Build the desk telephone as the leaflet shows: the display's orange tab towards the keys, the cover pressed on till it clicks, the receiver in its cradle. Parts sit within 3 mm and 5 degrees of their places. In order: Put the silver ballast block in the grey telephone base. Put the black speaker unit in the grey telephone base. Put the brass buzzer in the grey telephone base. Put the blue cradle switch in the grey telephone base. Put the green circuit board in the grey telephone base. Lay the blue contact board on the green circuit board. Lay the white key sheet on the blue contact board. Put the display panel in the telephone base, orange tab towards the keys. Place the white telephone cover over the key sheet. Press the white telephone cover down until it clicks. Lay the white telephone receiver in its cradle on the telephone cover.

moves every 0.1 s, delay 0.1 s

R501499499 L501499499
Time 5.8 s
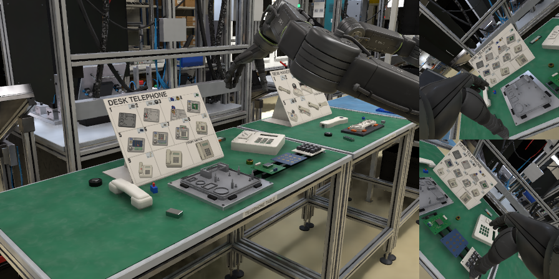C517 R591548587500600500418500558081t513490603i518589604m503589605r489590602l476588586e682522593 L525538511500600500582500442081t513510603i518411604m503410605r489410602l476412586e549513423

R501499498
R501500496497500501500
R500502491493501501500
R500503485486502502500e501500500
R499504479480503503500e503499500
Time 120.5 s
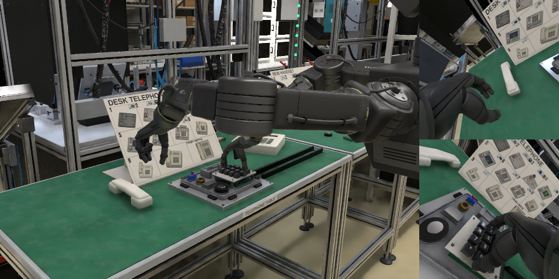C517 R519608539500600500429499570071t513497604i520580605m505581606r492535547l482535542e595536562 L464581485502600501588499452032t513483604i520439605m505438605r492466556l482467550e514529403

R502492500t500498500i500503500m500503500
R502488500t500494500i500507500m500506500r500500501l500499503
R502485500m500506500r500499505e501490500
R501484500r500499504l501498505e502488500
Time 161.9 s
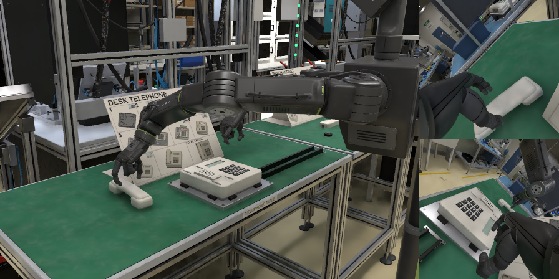C517 R520597569500600500434499425032t513509591i513570592m505536562r492534555l482533550e599551624 L440610516500600500575500566053t512493604i520428605m505428605r492466556l482467550e508540480

L502513500
hold
hold
L501500500
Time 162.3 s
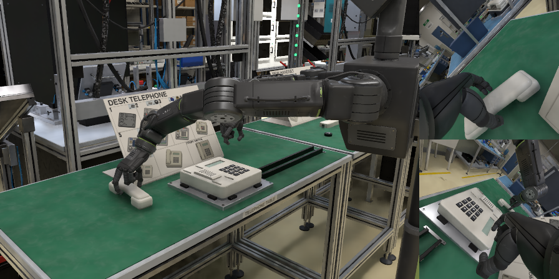C517 R520597569500600500434499425032t513509591i513570592m505536562r492534555l482533550e599551624 L440614516500600500575500566053t512494605i520428605m505428605r492466556l482467550e508542481

hold
hold
hold
L502499499
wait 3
Lt500495500i500505500m500505500
hold
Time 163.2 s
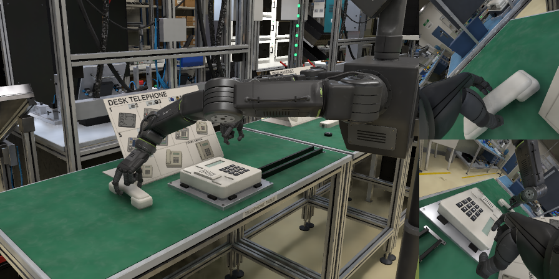C517 R520597569500600500434499425032t513509591i513570592m505536562r492534555l482533550e599551624 L440615516500600500575500566053t512493605i520428605m505428605r492466556l482467550e508542481

Li500505500m500505500
Lt500496500i500505500m500505500
Lt500496500i500505500m500505500
Lt500496500i500505500m500505500
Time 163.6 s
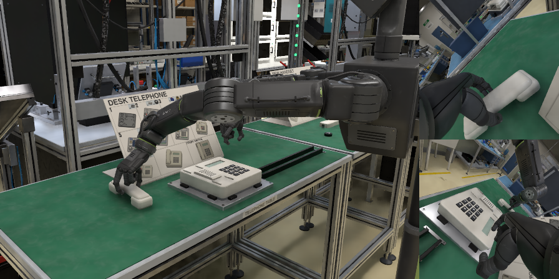C517 R520597569500600500434499425032t513509591i513570592m505536562r492534555l482533550e599551624 L440615516500600500575500566041t513488605i520435605m505435605r492466556l482467550e508542481

Lt500496500i500505500m500505500
Lt500496499i499502499m500502499
Lt501486498i499505499m500505498r500500498l500500498
Lt502478495i499509498m499509497
L502497500t502477495i499510498m499510497r500500497
L502496500t502477495i499512498m499512497l501500498
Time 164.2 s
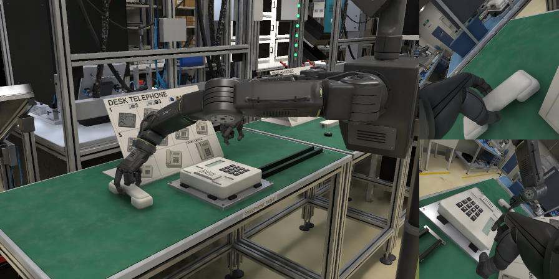C517 R520597569500600500434499425032t513509591i513570592m505536562r492534555l482533550e599551624 L440615516500600500575500566035t513485604i520437605m505437605r492466554l482467548e508542481

L501491500r500500498
L501486500r500500498l501500498
L502481499t501477494r500500498l500500498
L502478499
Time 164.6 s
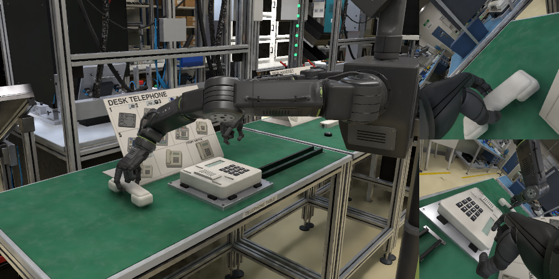C517 R520597569500600500434499425032t513509591i513570592m505536562r492534555l482533550e599551624 L440612517500600500575500566035t513485605i520438605m505438605r492466552l483467547e508541480

L502478499m500511496r500500498l500500498
L502480500e500490501
L502486500e500493503
L501491500r500499498l500499499e500497504
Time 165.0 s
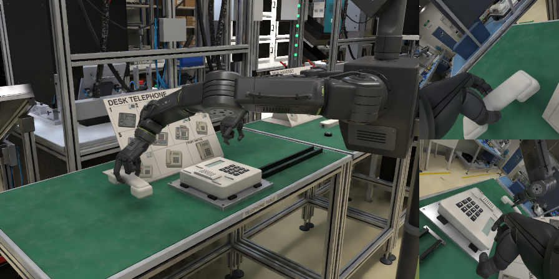C517 R520597569500600500434500425032t513509591i513570592m505536562r492534555l482533550e599551624 L440606516500600500575500566035t512485605i520438605m505438605r492467550l482467544e508538478

Le500499505
hold
hold
hold
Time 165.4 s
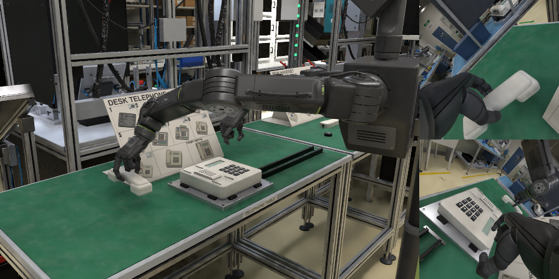C517 R520597569500600500434499425032t513509591i513570592m505536562r492534555l482533550e599551624 L440605516500600500575500566035t512485605i520438605m505438605r492466548l482466544e508536479

L502495500
L502490500
L502479499
L503469499500501500500
L505462498500505500500e501477491
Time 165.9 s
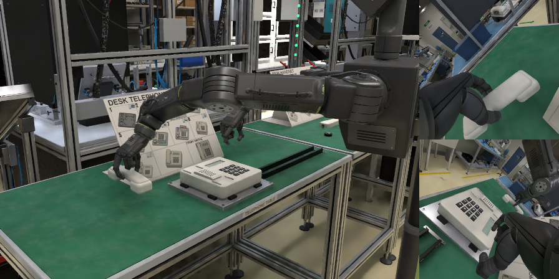C517 R520597569500600500434499425032t513509591i513570592m505536562r492534555l482533550e599551624 L440601517500600501575500566035t512485605i520438605m505438605r492466548l482466544e508533477

L509460497500510500500e502471485
L516467495500519500500e504470471
L523476492500528500500
L529487489500537500500
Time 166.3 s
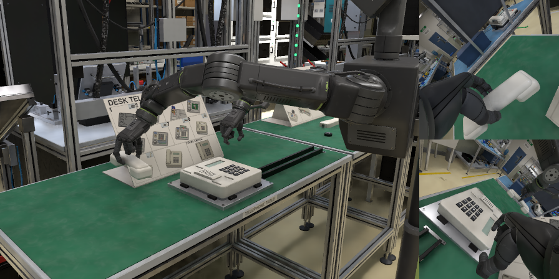C517 R520597569500600500434499425032t513509591i513570592m505536562r492534555l482533550e599551624 L443590516499600500583500556035t512485605i520438605m505438605r492466548l482466544e509524468

R501499499 L533495488500543500500
L536500488500546499500e512507436
L538502489500548499500e515519435
L538501488501548500500
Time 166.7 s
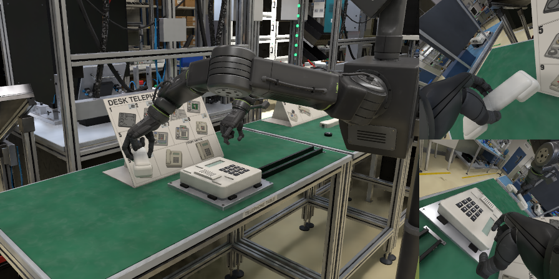C517 R520597569500600500434499425032t513509591i513570592m505536562r492534555l482533550e599551624 L451588512499600500598500519035t512485605i520438605m505438605r492466548l482466544e512523453

L538501488501549500500
L537501488501549500500
L537502490501549500500
L535502494501549500500
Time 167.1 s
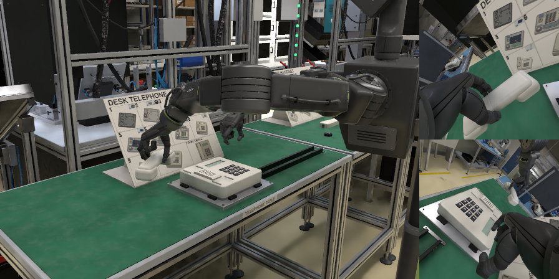C517 R520597569500600500434499425032t513509591i513570592m505536562r492534555l482533550e599551624 L465589508500600500591500459035t512485605i520438605m505438605r492466548l482466544e520530430

L534501500501549500500
L532501508501549500500e506504491
L531501515501549500500e498499503
L530502521501549499500e492499511
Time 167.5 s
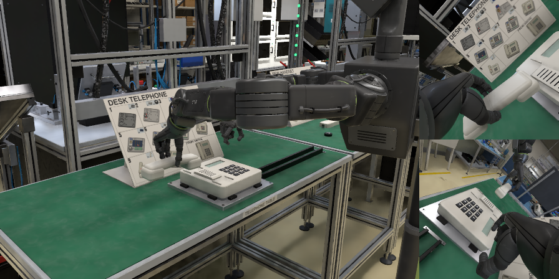C517 R520597569500600500434500425032t513509591i513570592m505536562r492534555l482533550e599551624 L474590508500600500562500422035t512485605i520438605m505438605r492466548l482466544e524533424

L529502524501549499500e486501520
L529502526501549499500e484501524
L529501526501549499500
L529501527501549499500
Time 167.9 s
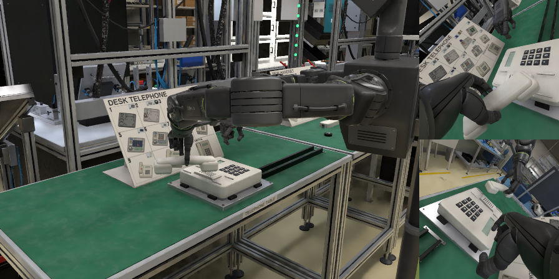C517 R520597569500600500434500425032t513509591i513570592m505536562r492534555l482533550e599551624 L484591515501600499506499400035t512485605i520438605m505438605r492466548l482466544e519532431

L529502526501548499500
L528503525501546499500
L526505523500543499500
L522507519500535500500
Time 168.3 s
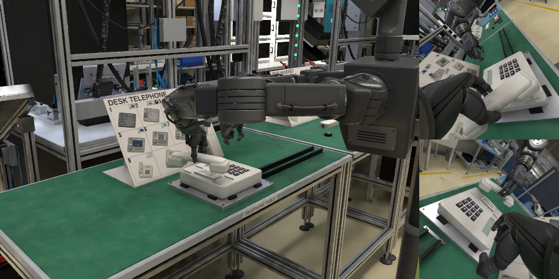C517 R520597569500600500434500425032t513509591i513570592m505536562r492534555l482533550e599551624 L493592524501600499454500411035t512485605i520438605m505438605r492466548l482466544e514534442

L517509514500526500500e490504528
L511509508500515500500e494503518
L507507504e496502512
L504505502500503500500e498501507
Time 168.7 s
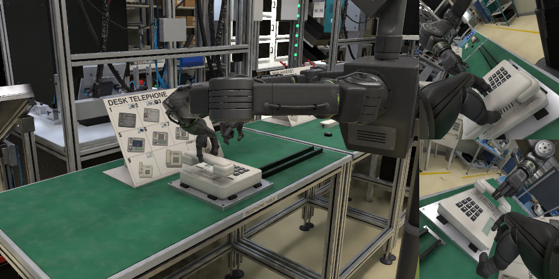C517 R520597569500600500434499425032t513509591i513570592m505536562r492534555l482533550e599551624 L498595528501600499432500427035t512485605i520438605m505438605r492466548l482466544e511535448

L502502501
hold
hold
hold
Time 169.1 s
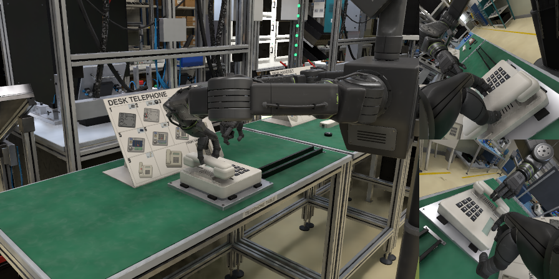C517 R520597569500600500434500425032t513509591i513570592m505536562r492534555l482533550e599551624 L498597528501600499430500428035t512485605i520438605m505438605r492466548l482466544e511536450

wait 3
L501500500
L501502501
L501504502
L501507502
L501508501
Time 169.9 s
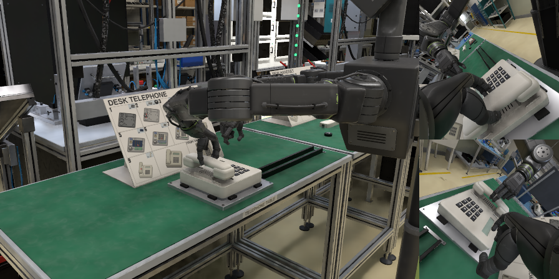C517 R520597569500600500434500425032t513509591i513570592m505536562r492534555l482533550e599551624 L498598529501600499430500428035t512485605i520438605m505438605r492466548l482466544e511536450

L501508500
L501505500
L502503500
hold
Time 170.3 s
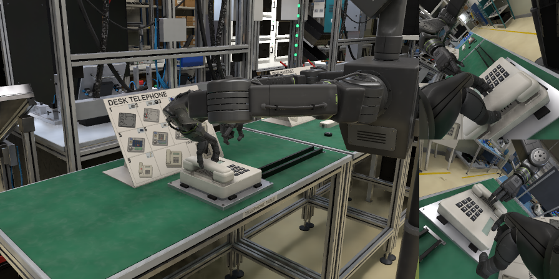C517 R520597569500600500434500425032t513509591i513570592m505536562r492534555l482533550e599551624 L498600529501600499430500428035t512485605i520438605m505438605r492466548l482466544e511537451

hold
hold
L501499500
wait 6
Lt500488498i499506499m500506499
Lt500499500i500501500m500501500
L501498501t500501500i500499500m500499500
L501497501t500501500i500498500m500498500
L501496500t500501500i500498500m500498500
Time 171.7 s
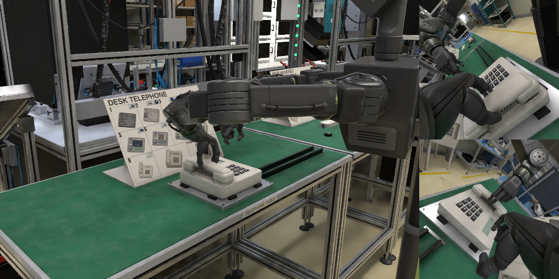C517 R520597569500600500434499425032t513509591i513570592m505536562r492534555l482533550e599551624 L498600529501600499430500428039t512487605i520436606m505436606r492466548l482466544e510537451

L502494500t500502500i500497500m500497500
L503487498t500508500i500492500m500492500r500500502l500500501
L506478496t500507500i500492500r500501503l500500503
L512468490t500505500r500501503l500501504
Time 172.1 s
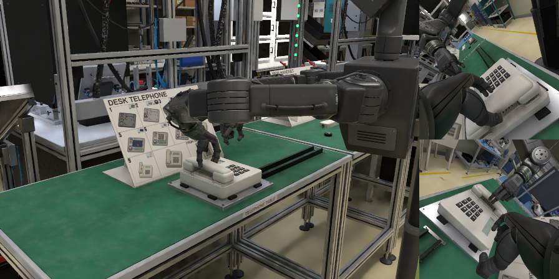C517 R520597569500600500434499425032t513509591i513570592m505536562r492534555l482533550e599551624 L498598529501600499430500428048t512492605i520431606m505431606r492466549l482466544e511537450

L518461484r500500505e508484479
L527459475e513483469
L533460469t500499500l500500501
L534464468r500500502l500500501
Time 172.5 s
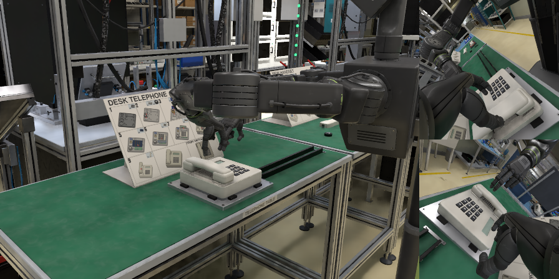C517 R520597569500600500434499425032t513509591i513570592m505536562r492534555l482533550e599551624 L504586523501600499430500428055t512495605i520427606m505428606r492466554l482467548e513532443

L531470472l500500501
L523479479l501500502
L516486486
hold
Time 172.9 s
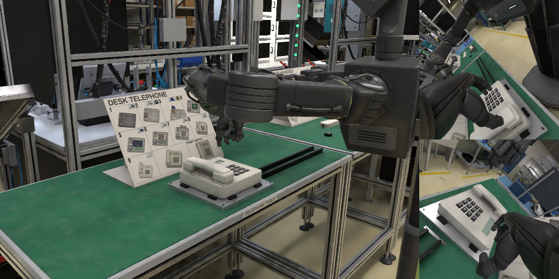C517 R520597569500600500434499425032t513509591i513570592m505536562r492534555l482533550e599551624 L513577514501600499430500428054t512494605i520427606m505428605r492466555l482467550e520530431

hold
hold
hold
hold
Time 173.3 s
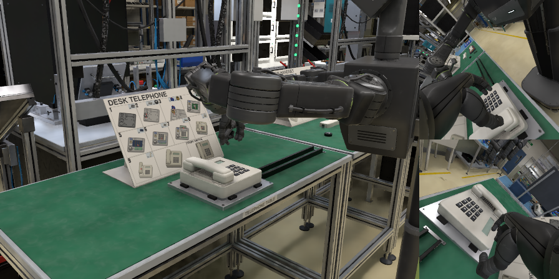C517 R520597569500600500434500425032t513509591i513570592m505536562r492534555l482533550e599551624 L514576513501600499430500428054t512494605i520427606m505428606r492466555l483467550e520531430

hold
hold
hold
hold
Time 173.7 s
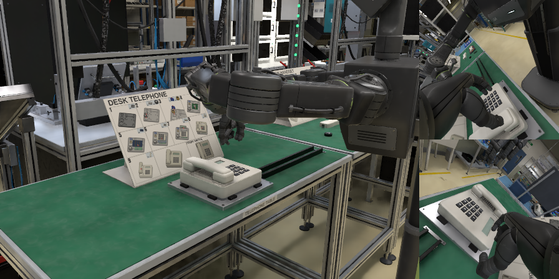C517 R520597569500600500434500425032t513509591i513570592m505536562r492534555l482533550e599551624 L514576513501600499430500428054t512494605i520427606m505428606r492466555l483467550e520530430

hold
hold
hold
hold
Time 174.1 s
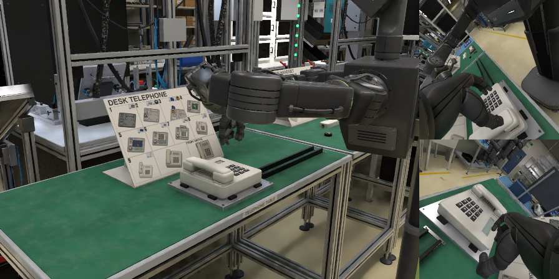C517 R520597569500600500434500425032t513509591i513570592m505536562r492534555l482533550e599551624 L514576513501600499430500428054t512494605i520427606m505428605r492466555l483467550e520530430

done
